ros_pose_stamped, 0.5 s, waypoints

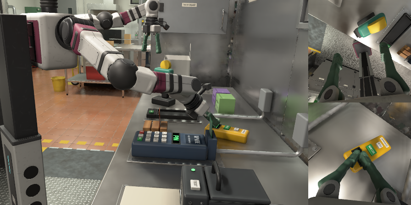R 439 -541 52, 70 -28 -66, -36 -93 1, 0. L 522 -62 277, 0 0 -100, 0 -100 0, 100. Camera -361 -1099 397, 63 72 -28, 76 -65 3
right_pose: {position: {x: 0.4391, y: -0.5405, z: 0.0524}, orientation: {x: 0.896, y: -0.167, z: 0.404, w: 0.079}}
right_gripper: {position: 0.0000}
left_pose: {position: {x: 0.5222, y: -0.0619, z: 0.2771}, orientation: {x: 1.000, y: 0.000, z: 0.000, w: 0.001}}
left_gripper: {position: 0.1000}

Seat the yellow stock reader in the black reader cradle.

right_pose: {position: {x: 0.4326, y: -0.5331, z: 0.0493}, orientation: {x: 0.901, y: -0.153, z: 0.400, w: 0.070}}
left_pose: {position: {x: 0.5233, y: -0.0627, z: 0.2764}, orientation: {x: 1.000, y: 0.000, z: 0.000, w: 0.000}}
